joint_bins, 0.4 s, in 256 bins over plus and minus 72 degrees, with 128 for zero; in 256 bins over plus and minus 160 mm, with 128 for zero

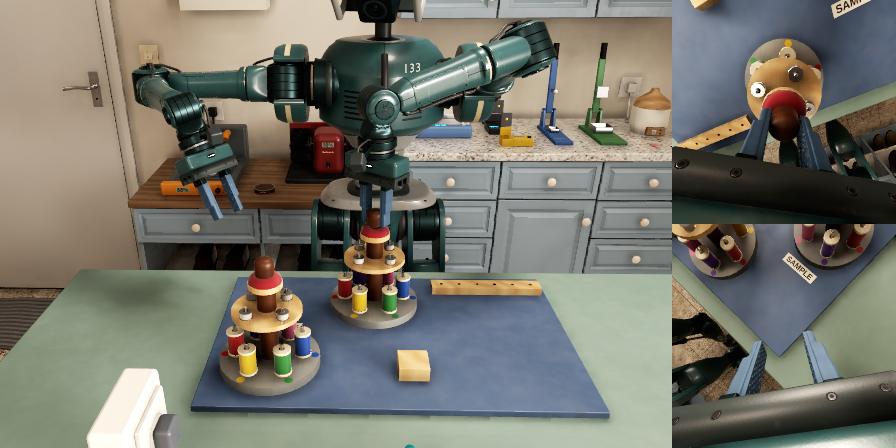R joints 107 91 -106 123 -78 66 -25, 384 -316 189, 27 39 -88, 82 -57 0, 43. L joints 114 6 -112 86 -64 74 34, 444 -25 201, 0 0 -100, -61 -79 0, 30. Torso joints 472. Base. Camera 1435 -66 643, -91 -3 -42, -3 100 -1

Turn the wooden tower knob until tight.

128 128 128 128 128 128 128 100 120 131 138 128 118 136 47 1 128 128 128 128
